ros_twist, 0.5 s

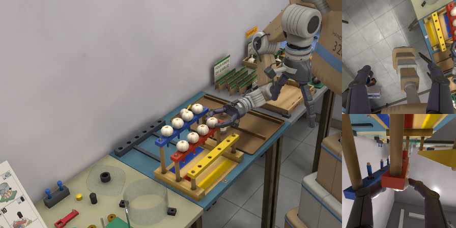R 425 -298 164, 97 26 1, -26 97 0, 34, tips 0 -26 146, 0 25 147. L 399 92 429, 0 0 -100, 0 -100 0, 126, tips 0 75 146, 0 -74 147. Base. Camera 989 771 994, -29 -79 -54, -91 40 -8

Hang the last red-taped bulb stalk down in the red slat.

right_twist: {linear: {x: 0.000, y: 0.000, z: 0.000}, angular: {x: 0.00, y: 0.00, z: 0.00}}
right_gripper: {position: 0.042}
right_thumb: {thumb_x: 0.000, thumb_y: -0.035, thumb_z: 0.008}
right_index: {index_x: 0.000, index_y: 0.040, index_z: 0.009}
left_twist: {linear: {x: 0.000, y: 0.000, z: 0.000}, angular: {x: 0.00, y: 0.00, z: 0.00}}
left_gripper: {position: 0.126}
left_thumb: {thumb_x: 0.000, thumb_y: 0.000, thumb_z: 0.000}
left_index: {index_x: 0.000, index_y: 0.000, index_z: 0.000}
cmd_vel: {linear: {x: 0.000, y: 0.000}, angular: {z: 0.000}}
